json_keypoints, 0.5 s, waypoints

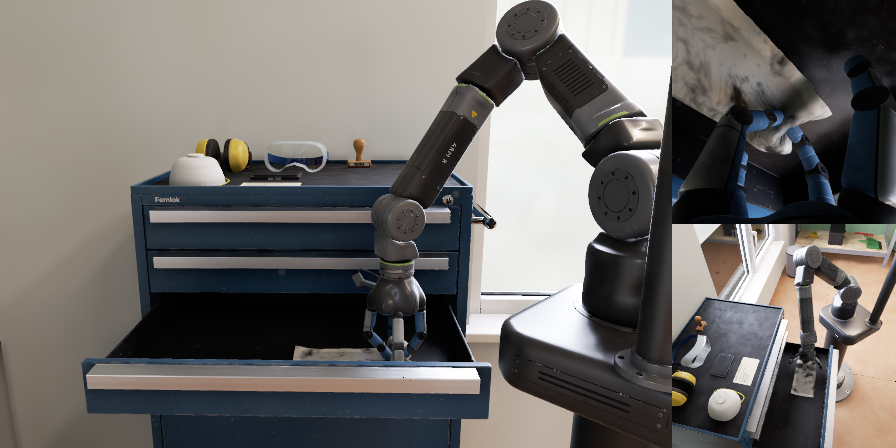R 368 111 26, 0 0 -100, -71 -70 0, 6, tips 0 -12 144, 90 0 145, 1 10 143, -89 0 145. Camera -220 805 476, 71 -67 -23, -68 -73 0
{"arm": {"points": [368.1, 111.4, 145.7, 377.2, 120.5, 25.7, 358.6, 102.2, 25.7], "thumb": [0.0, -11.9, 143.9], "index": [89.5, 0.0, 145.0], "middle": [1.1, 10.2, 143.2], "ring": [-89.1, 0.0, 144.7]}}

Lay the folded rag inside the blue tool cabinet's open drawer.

{"arm": {"points": [371.1, 108.7, 146.7, 390.1, 127.4, 26.6, 351.6, 89.7, 26.8], "thumb": [0.0, -26.6, 146.5], "index": [109.5, 0.0, 133.6], "middle": [0.0, 26.7, 146.7], "ring": [-110.5, 0.0, 132.4]}}
